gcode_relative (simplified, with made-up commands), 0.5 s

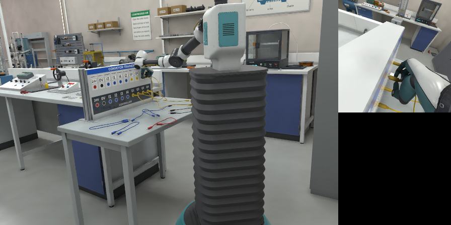R 400 -765 984, 29 -27 -92, -67 -74 0, 4, tips 11 34 105, 18 60 108, 7 45 63, -10 43 56, -22 42 51. Base. Camera 374 1421 1256, -7 -97 -25, -99 8 -6

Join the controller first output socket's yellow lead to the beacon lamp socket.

G91 G1 X-10.4 Y10.6 Z0.0 A-0.2 B-0.1 C1.3 S3.5
M100 (thumb) 1.4 0.7 -0.2
M100 (index) -0.6 1.0 -0.6
M100 (middle) 0.0 0.3 1.8
M100 (ring) 0.0 -0.1 1.7
M100 (little) 0.3 -1.0 0.9
M100 (base) -0.2 0.3 0.0
